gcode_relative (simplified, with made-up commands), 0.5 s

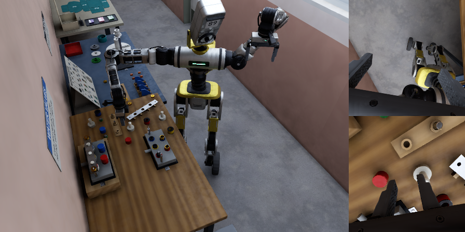R 371 -416 966, 0 0 -100, -98 -22 0, 34. L 274 296 1380, 0 0 -100, 0 -100 0, 110. Base. Camera 1439 64 2097, -71 -12 -70, -14 99 -3

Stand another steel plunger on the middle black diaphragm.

T1 G91 G1 X-54.6 Y-76.9 Z-32.4 A0.2 B0.1 C-6.9 S33.6
